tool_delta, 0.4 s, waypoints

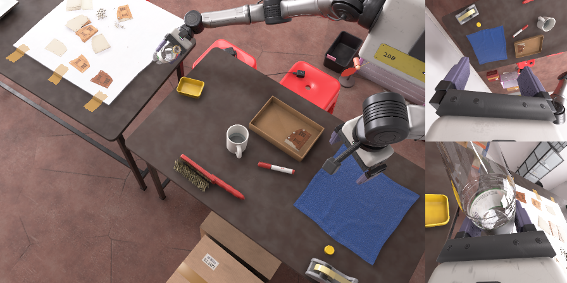R -188 1245 982, -67 32 -67, -69 -61 39, 60. L 302 779 338, -2 100 0, -43 -1 90, 94. Camera 1359, 0 90 43, 100 0 0

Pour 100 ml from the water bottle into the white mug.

R499500500499499497498
